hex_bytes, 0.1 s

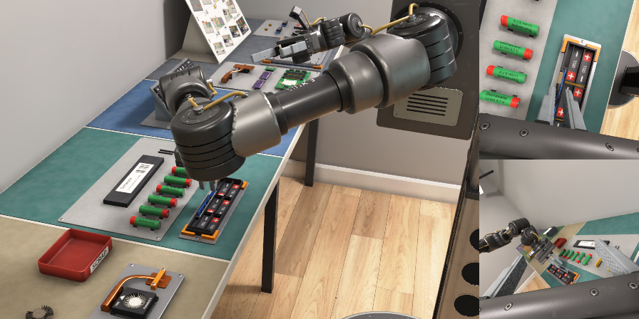R 83 489 1451, -78 7 -62, -55 39 74, 110. L -59 693 1165, 9 93 35, 97 0 -25, 14. Camera 745, 1 48 88, 100 -2 0

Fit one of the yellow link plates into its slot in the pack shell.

8008008008008008000008997C182C87E8016B9CDB
